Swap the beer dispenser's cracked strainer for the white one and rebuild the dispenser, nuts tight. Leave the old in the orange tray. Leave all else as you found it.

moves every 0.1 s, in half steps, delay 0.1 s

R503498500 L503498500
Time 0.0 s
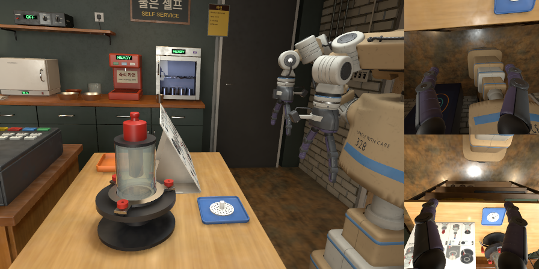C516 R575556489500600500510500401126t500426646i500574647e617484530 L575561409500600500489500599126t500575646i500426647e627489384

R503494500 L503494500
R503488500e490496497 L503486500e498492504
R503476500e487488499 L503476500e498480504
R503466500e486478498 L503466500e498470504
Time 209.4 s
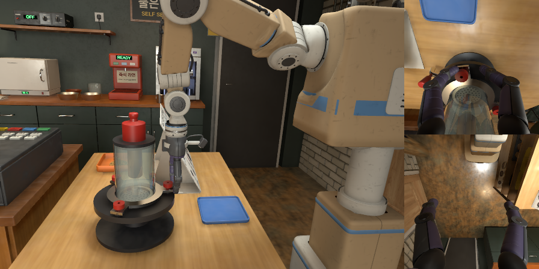C516 R648501525500600500400500490126t500426646i500574647e686434486 L484585423499600500525500403036t500524646i500471648e490468393

L458498551500500503500i500510497
L463498516499500508500i500499500
L459498504497502519500t500494499i500494502
L462498505496502525500t500489498
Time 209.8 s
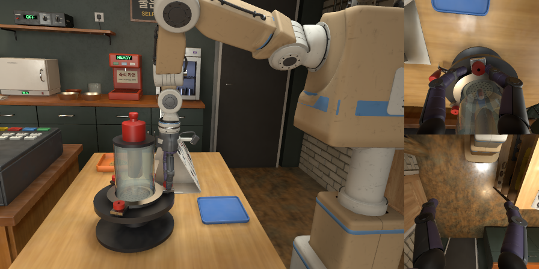C516 R647501525500600500400500490126t500426646i500574647e686434486 L476586430496600498525499403034t500533648i500482645e486472398

L482496485498500518500t500488497
L506496459499496508500t500491497
L519496465504470499500t500498499
L520496486507440493500t500502501
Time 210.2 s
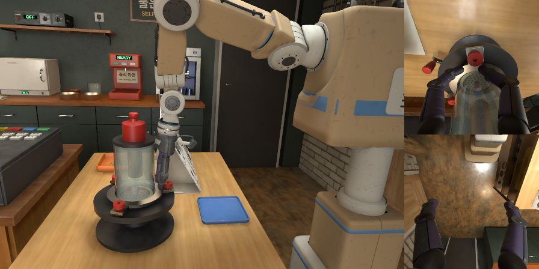C516 R647501525500600500400500490126t500426646i500574647e686434486 L473586426486599496528500404027t500520645i500477647e486471398

L516496499508424490500t500504501
L514498502508424490500t500503501e501512492
L517498503509424489500
L516498501508428490500
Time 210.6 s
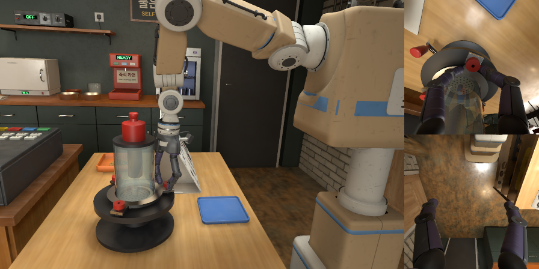C516 R647501525500600500400500490126t500426646i500574647e686434486 L477586426495600497573501432030t500524646i500477647e487471396

L512498499505454494500
hold
hold
L502496499500500500500
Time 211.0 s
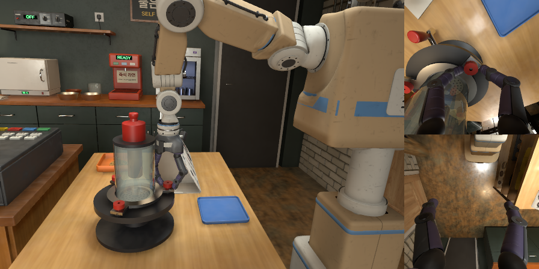C516 R647501525500600500400500490126t500426646i500574647e686434486 L478586426500600499589500454031t500524646i500477647e488472394

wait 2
L503498500t500495500i500505500
L501498502
L501498502t500495500i500505500
Lt500494498i500510497
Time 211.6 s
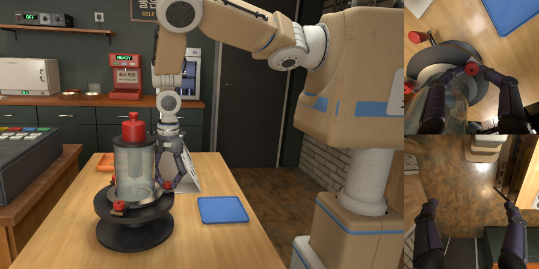C516 R647501525500600500400500490126t500426646i500574647e686434486 L478586427500600499589500455025t500521646i500480647e488472394

Lt500479490i500530485
Lt500466481i500546469
Lt500463477i500550463
hold
Lt500464478
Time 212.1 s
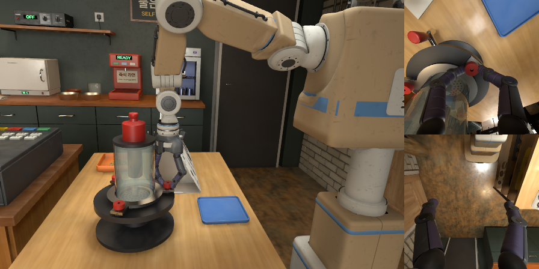C516 R647501525500600500400500490126t500426646i500574647e686434486 L478586427500600499589500454020t500518645i500482646e488472395

L502496499500502500500
L502496499501514502500
L502496499503528500500
L502496499502534499500
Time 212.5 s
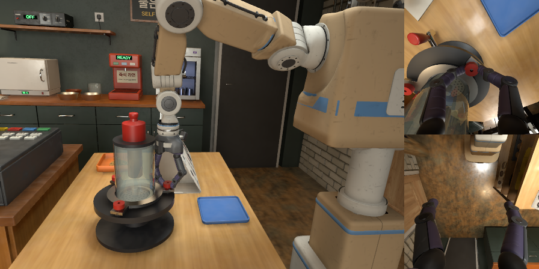C516 R647501525500600500400500490126t500426646i500574647e686434486 L478586427500600499587500451019t500518645i500482646e488472395

L502496499500534500500t500467481i500547467
L502496499500534500500
L502496499500534500500t500465479i500549464
L502496499500534500500
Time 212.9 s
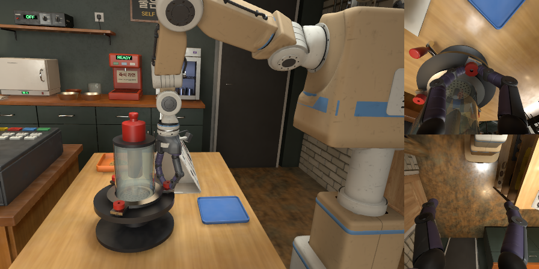C516 R647501525500600500400500490126t500426646i500574647e686434486 L478586427500600500572500431019t500518645i500482646e488471395

L502496499500536500500
L502496499500534500500
L502496499500534500500
L502496499500536500500
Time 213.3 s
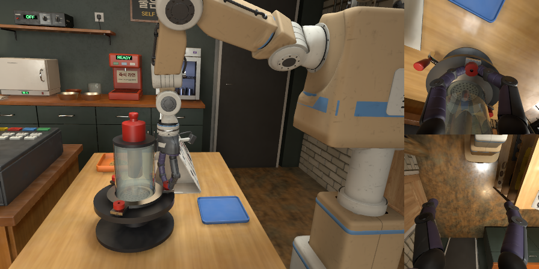C516 R647501525500600500400500490126t500426646i500574647e686434486 L478586427500600500552500415019t500518645i500483646e487470396

L502496499500536500500
L502496499500534500500e499504498
L502496499500534500500
L502496499500536500500
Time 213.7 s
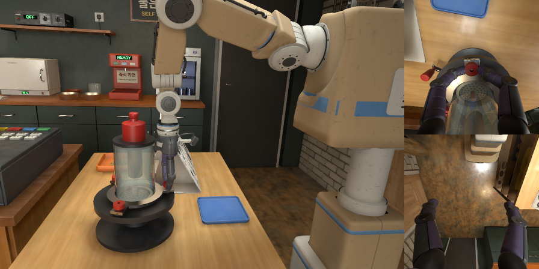C516 R647501525500600500400500490126t500426646i500574647e686434486 L478586427500600500529500404019t500518645i500483646e487470396

L503496498500536500500
L503496498500534500500
L503496498500534500500
L502496499500526500500
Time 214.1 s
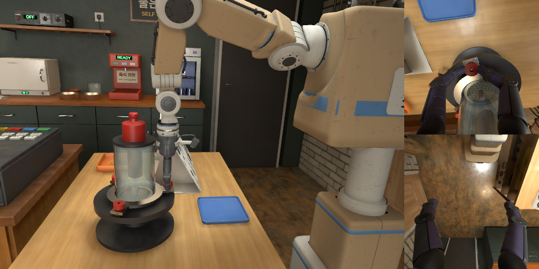C516 R647501525500600500400500490126t500426646i500574647e686434486 L478586427500600500504500400019t500518645i500483646e487470397

L502496499500518500500
L502496499500514500500
L503496498500512500500
L503496498501512502500
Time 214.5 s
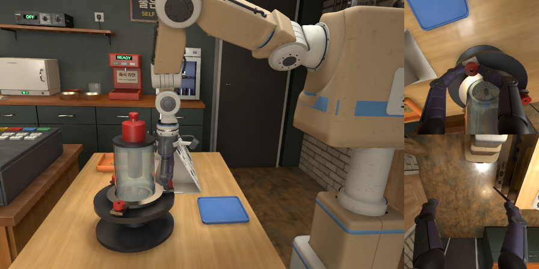C516 R647501525500600500400500490126t500426646i500574647e686434486 L478586427500600500489500401019t500518645i500483646e487469397

L503496498501514502500
L502496499500514500500
L502496499500514500500
L502496499500514500500
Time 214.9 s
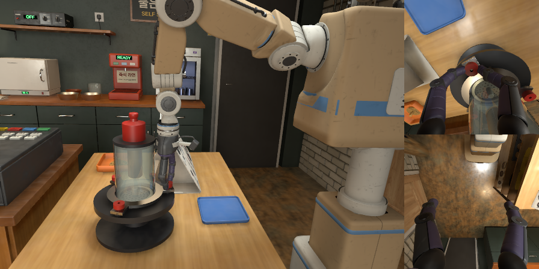C516 R647501525500600500400500490126t500426646i500574647e686434486 L478586427500600500481500402019t500518645i500483646e487469397

L503496498500512500500
L503496498500514500500
L503496498500514500500
L502496499500514500500
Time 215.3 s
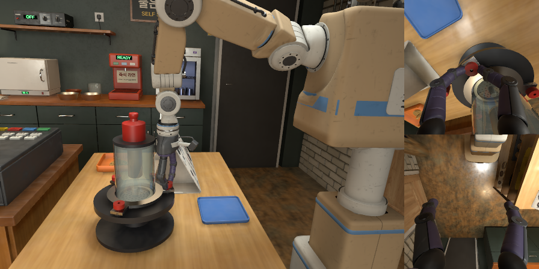C516 R647501525500600500400500490126t500426646i500574647e686434486 L478586427500600500473501404019t500518645i500483646e487469398

L502496499500514500500
L502496499500514500500
L502496499500514500500
L503496498500514500500
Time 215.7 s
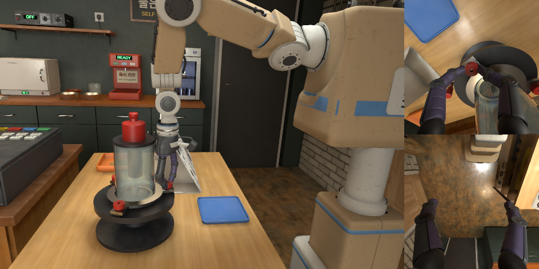C516 R647501525500600500400500490126t500426646i500574647e686434486 L478586427501600500465501406019t500518645i500483646e487469398

L503496498500512500500
L503496498500508500500
hold
hold
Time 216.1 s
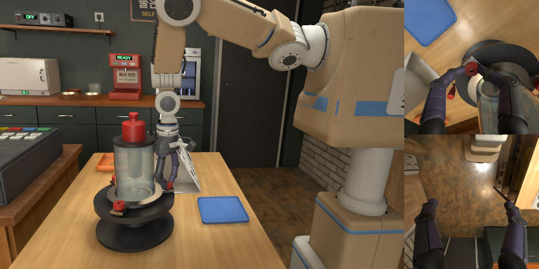C516 R647501525500600500400500490126t500426646i500574647e686434486 L478586427501600500459501409019t500518645i500483646e487469398

Lt500481491i500529486
Lt500501500i500501500
Lt500502500i500498500
Lt500504500i500496500
Lt500502500
hold
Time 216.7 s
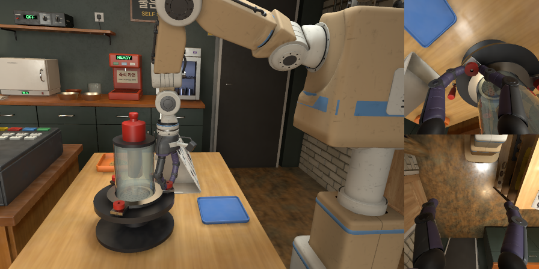C516 R647501525500600500400500490126t500426646i500574647e686434486 L478586427501600500458501409025t500521645i500480646e487469398

L502496499500478503500i500498500
L500494497500438503500t500501500i500498500
L500494497498408501500t500502501e502508489
L502496499500396500500i500498500
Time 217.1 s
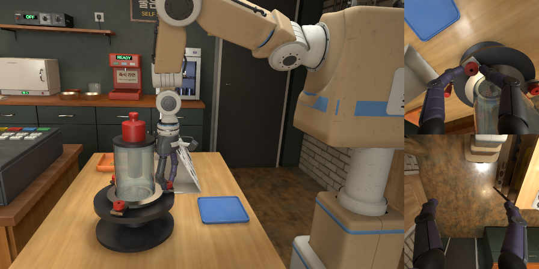C516 R647501525500600500400500490126t500426646i500574647e686434486 L478586427500600500477500403029t500522645i500477646e487469398

L502498499500396500500t500502501
L502498499500394500500
L503498500500420500500
L503496498500460500500
